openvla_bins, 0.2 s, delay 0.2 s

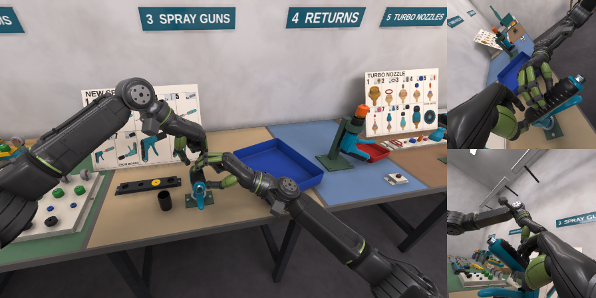R -61 70 509, -95 26 18, -29 -93 -21, 25, tips 16 26 124, 25 66 125, 6 66 125, -10 43 56, -22 42 51. L -83 31 543, -1 80 60, -94 20 -28, 8, tips 14 -31 124, 15 -63 125, 7 -44 74, -10 -40 66, -21 -39 60. Base. Head -11 35. Camera 1284, 0 -81 -58

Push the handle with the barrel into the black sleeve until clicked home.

128 127 127 128 128 128 29 128 128 128 128 128 128 128 128 128 128 128 128 128 128 128 106 113 110 127 128 128 5 128 126 128 128 130 128 128 128 128 128 128 128 128 128 128 128 128 128 128 128
